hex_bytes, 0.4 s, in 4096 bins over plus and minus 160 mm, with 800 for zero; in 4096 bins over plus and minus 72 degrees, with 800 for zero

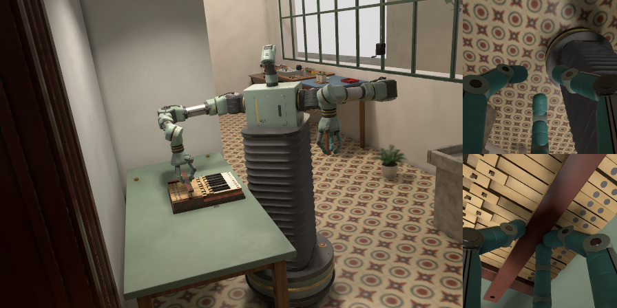R -306 678 1721, 6 100 -3, -97 5 -25, 16, tips 0 -25 146, 7 9 141, -7 9 142. L 363 551 1568, 0 100 0, -98 0 -18, 32, tips 0 24 147, 20 -12 147, -21 -12 147. Base. Camera 771, -4 31 95, 99 12 0

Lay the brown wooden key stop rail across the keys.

80580283B7FA7F2800FF4800800800800800800800800800800800800800800800C75800800800800800800800800800800800800
